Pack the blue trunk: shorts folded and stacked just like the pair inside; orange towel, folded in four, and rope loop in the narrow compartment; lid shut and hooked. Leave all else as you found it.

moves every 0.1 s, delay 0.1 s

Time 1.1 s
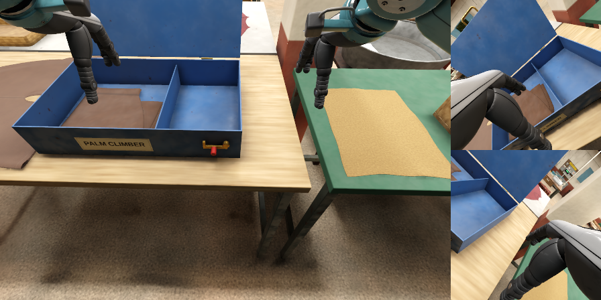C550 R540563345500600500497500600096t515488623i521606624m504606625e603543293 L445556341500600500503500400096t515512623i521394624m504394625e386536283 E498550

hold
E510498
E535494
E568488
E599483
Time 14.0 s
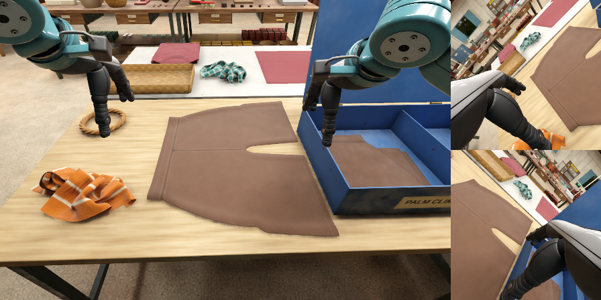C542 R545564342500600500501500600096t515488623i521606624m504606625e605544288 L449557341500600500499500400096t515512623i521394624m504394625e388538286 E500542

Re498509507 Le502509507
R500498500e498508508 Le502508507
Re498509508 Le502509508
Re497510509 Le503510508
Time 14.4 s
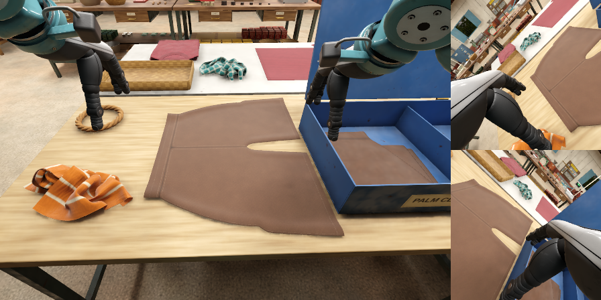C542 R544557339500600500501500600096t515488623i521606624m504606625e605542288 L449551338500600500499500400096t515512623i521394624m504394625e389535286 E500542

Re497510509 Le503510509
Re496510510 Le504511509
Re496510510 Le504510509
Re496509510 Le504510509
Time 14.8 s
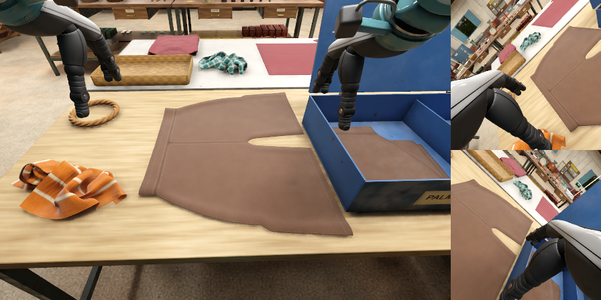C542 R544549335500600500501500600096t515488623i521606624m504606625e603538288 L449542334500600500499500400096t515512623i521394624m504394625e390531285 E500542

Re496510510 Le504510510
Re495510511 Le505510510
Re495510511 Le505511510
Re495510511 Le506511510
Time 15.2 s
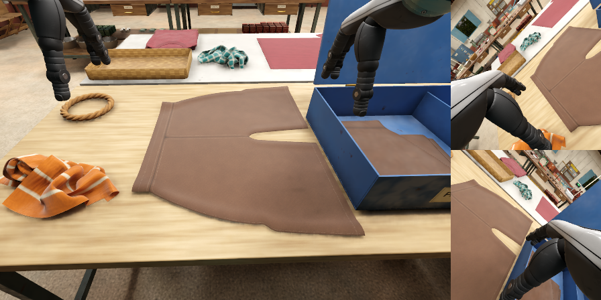C542 R544539330500600500501500600096t515488623i521606624m504606625e602532287 L449533329500600500499500400096t515512623i521394624m504394625e392526284 E500542

R500500500e496507509 Le505510509
Re498504505 L500500500e504507508
Re500501503 Le504506506
R500500500
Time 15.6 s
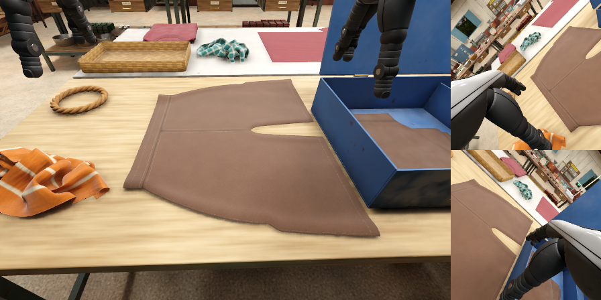C542 R544530325500600500501500600096t515488623i521606624m504606625e600526286 L449523324500600500499500400096t515512623i521394624m504394625e394521283 E500542

R500502501e501501501 L500502501e501503502
Re500500501
L500502500
hold
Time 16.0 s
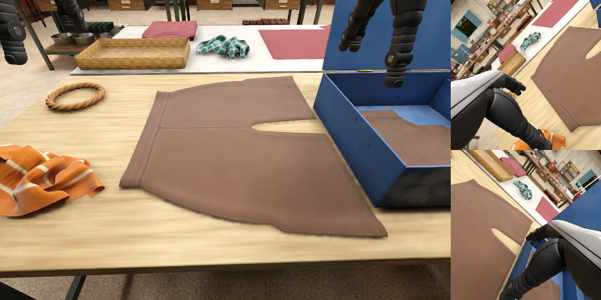C542 R544526323500600500501500600096t515488623i521606624m504606625e600522284 L449519322500600500499500400096t515512623i521394624m504394625e395518282 E500542

hold
R500501500
hold
hold
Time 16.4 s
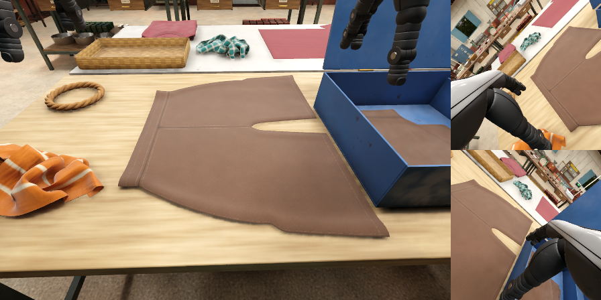C542 R544526323500600500501500600096t515488623i521606624m504606625e600522284 L449519322500600500499500400096t515512623i521394624m504394625e395518282 E500542

B501500500
B509501504
B522503510
B532505515
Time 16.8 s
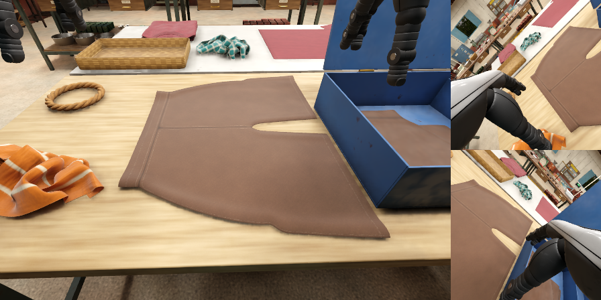C542 R544526323500600501501499600096t515488623i521606624m504606625e600522285 L449519322500600500499500400096t515512623i521394624m504394625e395518283 E500542

B530505514
B516503507
hold
B499500500
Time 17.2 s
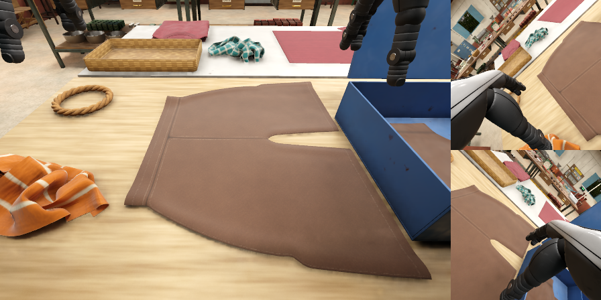C542 R544526322500600500501500600096t515488623i521606624m504606625e600522283 L449519322500600500499500400096t515512623i521394624m504394625e395517281 E500542

B501500501
B503500501
B504501502
B505501502
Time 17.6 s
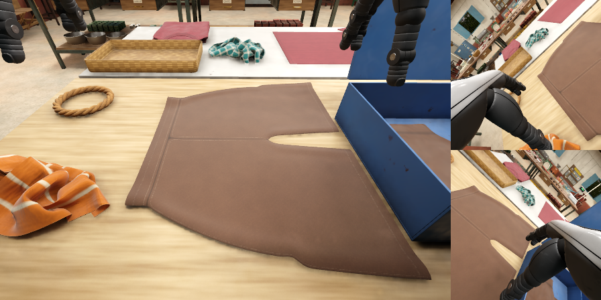C542 R544526323500600500501500600096t515488623i521606624m504606625e600522284 L449519322500600500499500400096t515512623i521394624m504394625e395518282 E500542

B506501502
B506501503
B507501504
B508501504
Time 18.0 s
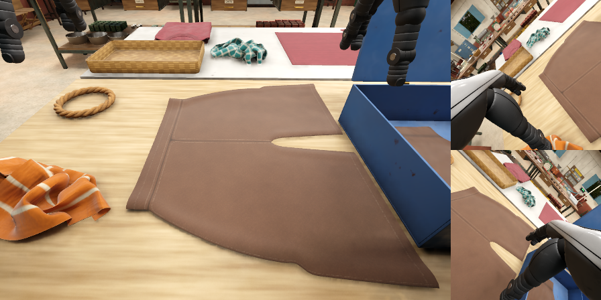C542 R544526323500600500501500600096t515488623i521606624m504606625e600522284 L449519322500600500499500400096t515512623i521394624m504394625e395518282 E500542

B508501503
B509501503
B509502504
B510502505
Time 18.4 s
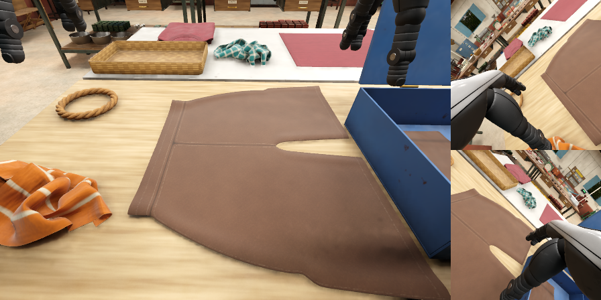C542 R544526323500600500501500600096t515488623i521606624m504606625e600522284 L449519322500600500499500400096t515512623i521394624m504394625e395518282 E500542

B510502505
B510501505
B510501505
B510502505
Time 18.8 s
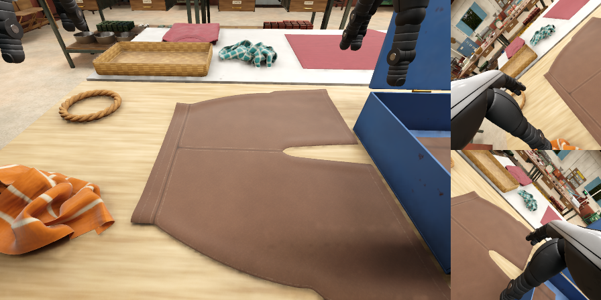C542 R544526323500600500501500600096t515488623i521606624m504606625e600522284 L449519322500600500499500400096t515512623i521394624m504394625e395518282 E500542

B511502504
B511502504
B510501505
B510501505
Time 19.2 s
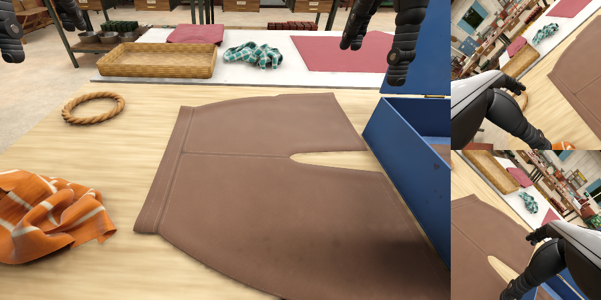C542 R544526323500600500501500600096t515488623i521606624m504606625e600522284 L449519322500600500499500400096t515512623i521394624m504394625e395518282 E500542

B510502504
B509502504
B508501504
B508501504
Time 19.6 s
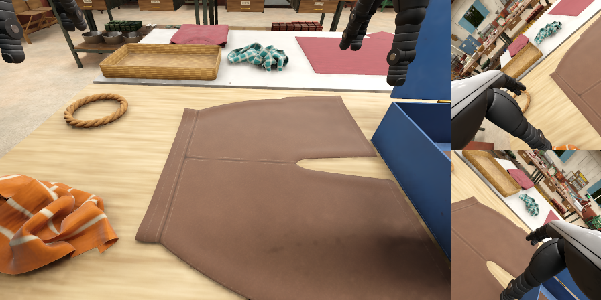C542 R544526323500600500501500600096t515488623i521606624m504606625e600522284 L449519322500600500499500400096t515512623i521394624m504394625e395518282 E500542

B508501504
B507501503
B506501503
B506501503
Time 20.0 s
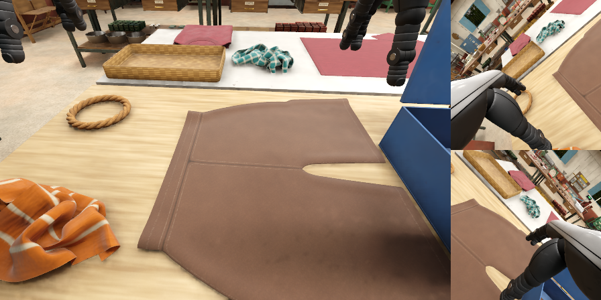C542 R544526323500600500501500600096t515488623i521606624m504606625e600522284 L449519322500600500499500400096t515512623i521394624m504394625e395518282 E500542

B505501502
B504501501
B503501501
B502500501
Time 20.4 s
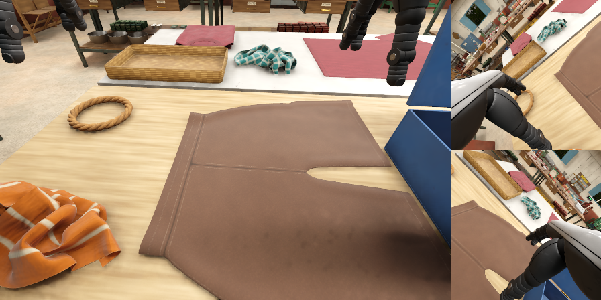C542 R544526323500600500501500600096t515488623i521606624m504606625e600522284 L449519322500600500499500400096t515512623i521394624m504394625e395518282 E500542

hold
hold
hold
hold
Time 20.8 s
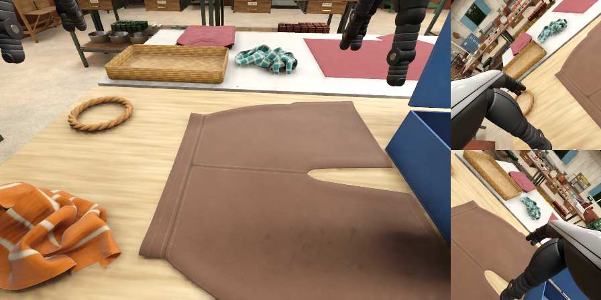C542 R544526323500600500501500600096t515488623i521606624m504606625e600522284 L449519322500600500499500400096t515512623i521394624m504394625e395518282 E500542

hold
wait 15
R501501504t500501500i500499500m500499500 L503502505t500499500i500501500m500501500
R502503509t500506501i500494501m500493500e503498497 L506505510t500494501i500506501m500507500e501498502
R504506515500501500500t500509501i500492501m500488500e505496495 L510509517500501500500t500489501i500511501m500512500e502494499
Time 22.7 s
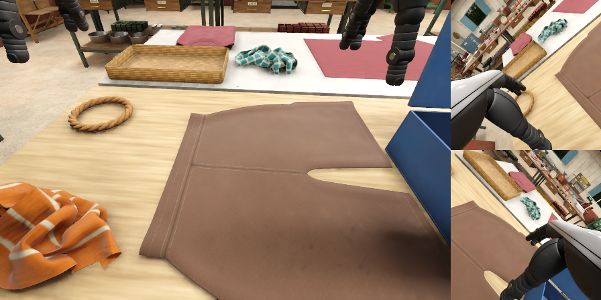C542 R545526324500600500501500600096t515489623i521604625m504606625e600522284 L449520323500600500499500400096t515511623i521396625m504394625e395518282 E500542

R505507518501502500500t500508501i500493501m500495500e506495494 L513511521t500485501i500514501m500512500e503491498
R506509523t500506500i500495500m500495500e506495494 L516514526500502500500t500487500i500512500m500512500e506492501
R507511527501501500500t500504501i500497500m500499500e505495494 L518517529t500488500i500511500m500512500e511497505
R507512528502502500500t500512501i500492501m500495500e504500497 L518518529501502500500t500489500i500511500m500512500e512502511
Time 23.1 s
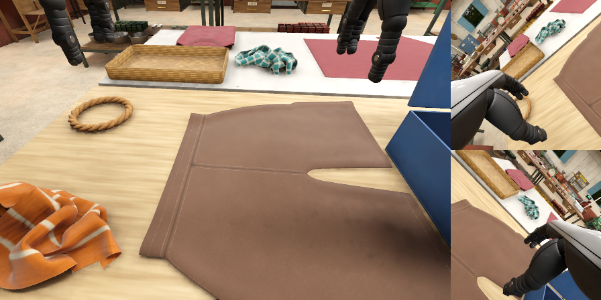C542 R547530332500600501503499600082t515499624i521595626m504596625e602520282 L455525333500600499497499400069t515495624i521412626m504410625e397515282 E500542

R507513527t500502500i500499500m500499500e500505502 L517518528t500494500i500505500m500505500
R508515528501502500500t500507500i500496500m500498500 L517519529500501499500t500496500i500504500m500505500
R508514527t500494499i500503499m500501500 L517519528500502499500t500493499i500505499
R508515526502501500500 L516519525t500499500i500502500m500502500
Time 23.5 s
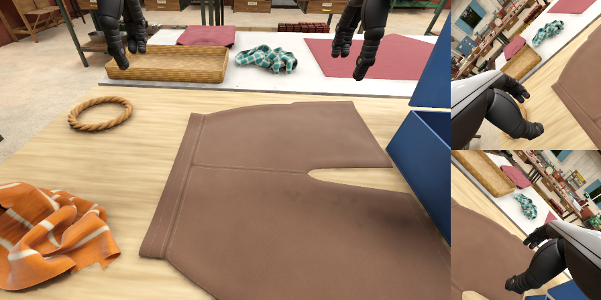C542 R550535344500600502505498600072t515505625i521591626m504594625e602521282 L463532344500600499495499400052t515487624i521420626m504419625e403516287 E500542

R508516526502502500500 L515520525501502500500t500495500i500504500m500503500
R508517527 L515520525t500502500i500498500m500501500
R508517527501502500500 L515521524500501500500m500499500
R508517526502502500500 L514521522500502500500m500499500
